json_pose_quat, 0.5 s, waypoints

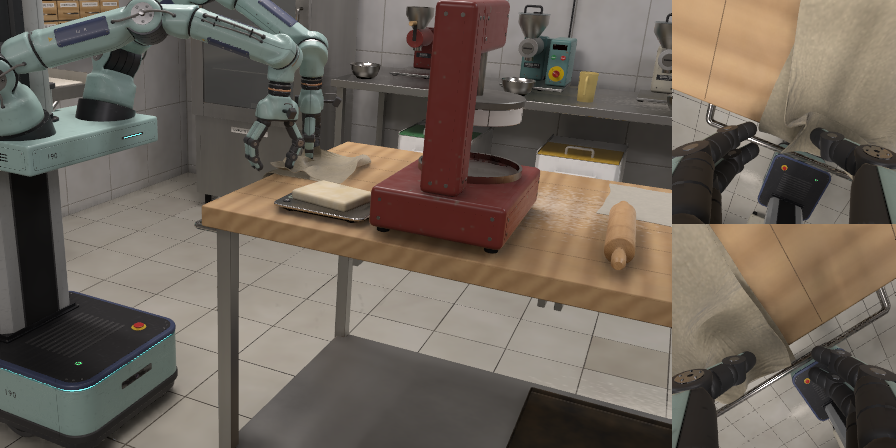R 691 90 908, -4 -7 -100, -58 -81 8, 71, tips 0 -48 177, 15 45 178, -15 44 178. L 702 284 908, -3 8 -100, 41 -91 -8, 68, tips 0 46 177, 15 -45 178, -15 -45 178. Camera 1608 -1516 1384, -39 86 -33, 90 43 5
{"right": {"position": [0.691, 0.090, 0.908], "rotation": [0.041, 0.951, -0.305, -0.008], "gripper": 0.071, "thumb": [0.000, -0.048, 0.177], "index": [0.015, 0.045, 0.178], "middle": [-0.015, 0.044, 0.178]}, "left": {"position": [0.702, 0.284, 0.908], "rotation": [0.042, -0.976, -0.212, 0.004], "gripper": 0.068, "thumb": [0.000, 0.046, 0.177], "index": [0.015, -0.045, 0.178], "middle": [-0.015, -0.045, 0.178]}}

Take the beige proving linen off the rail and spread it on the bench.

{"right": {"position": [0.685, 0.071, 0.903], "rotation": [0.041, 0.952, -0.302, -0.014], "gripper": 0.053, "thumb": [0.000, -0.041, 0.176], "index": [0.015, 0.045, 0.179], "middle": [-0.015, 0.045, 0.178]}, "left": {"position": [0.697, 0.303, 0.903], "rotation": [0.048, -0.976, -0.212, 0.010], "gripper": 0.053, "thumb": [0.000, 0.041, 0.176], "index": [0.015, -0.046, 0.178]}}
